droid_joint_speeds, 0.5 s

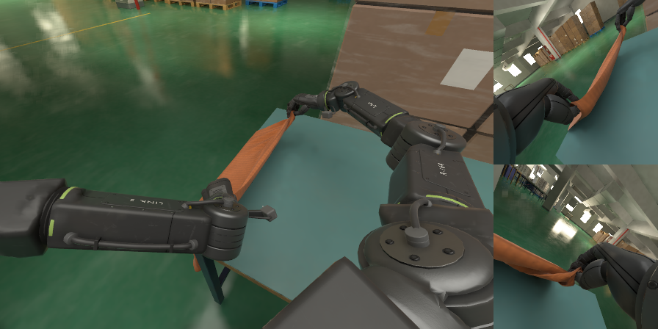R joints 54 72 -55 51 -40 47 114, 578 -568 131, 38 21 -90, 87 24 42, 0, tips 7 44 100, 19 44 105, 2 51 108, -10 40 102, -23 42 92. L joints 97 -7 -108 113 35 -81 120, 389 -187 132, 20 -24 -95, -93 25 -26, 0, tips 13 -45 99, 18 -52 106, 2 -43 104, -11 -42 103, -23 -43 92. Torso joints 687. Base. Head -35 45. Camera 121 -50 559, 58 -40 -71, -57 -82 0

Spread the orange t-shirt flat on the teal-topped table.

[0.00, 0.00, 0.00, -0.01, 0.00, 0.00, 0.00, 1.00, 0.000, 0.000, 0.000, 0.000, 0.000, 0.000, 0.000, 0.000, 0.000, 0.000, 0.000, 0.000, 0.000, 0.000, 0.000, 0.00, 0.00, 0.00, 0.00, 0.00, 0.00, 0.00, 1.00, 0.000, 0.000, 0.000, 0.000, 0.000, 0.000, 0.000, 0.000, 0.000, 0.000, 0.000, 0.000, 0.000, 0.000, 0.000, 0.000, -0.042, -0.021, 0.000, 0.00, 0.00]
